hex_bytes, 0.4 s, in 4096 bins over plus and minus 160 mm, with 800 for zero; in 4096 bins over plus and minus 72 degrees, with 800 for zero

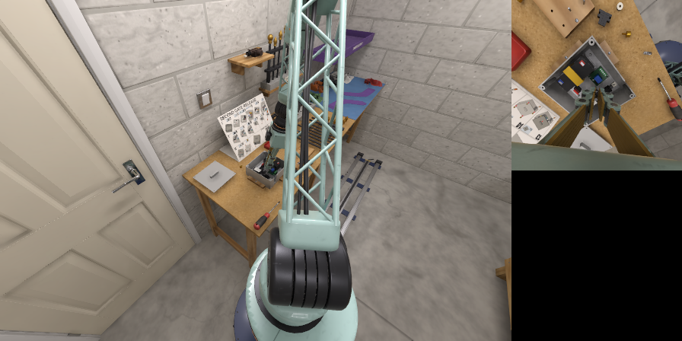R 72 738 735, -20 98 -4, 7 -2 -100, 7. Base. Head -51 47. Camera 1653, 0 73 68, 100 0 0

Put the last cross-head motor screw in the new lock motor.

8368098E48117FF7D1FFF800800800800800
